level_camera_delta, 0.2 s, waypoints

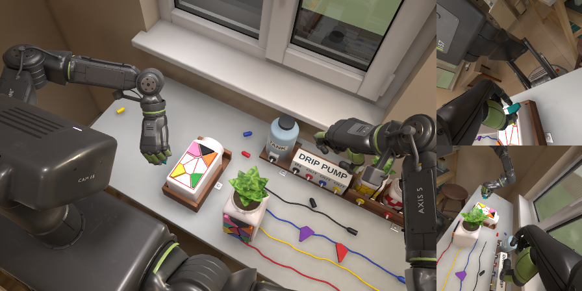R 247 667 363, -1 100 0, -68 -1 73, 17, tips 17 24 107, 17 70 108, 6 44 74, -10 40 66, -21 39 59. L -169 866 482, 21 98 -5, 19 1 98, 8, tips 15 -30 125, 15 -62 126, 7 -44 71, -10 -40 63, -21 -39 57. Base. Camera 1032, 0 86 51, 100 0 0

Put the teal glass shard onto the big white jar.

R500500500500500500501t500500500m500500500r500500500l500500500 L522496507500460500492t500496499i501503499m500500500r500500500l500500500 B500500500
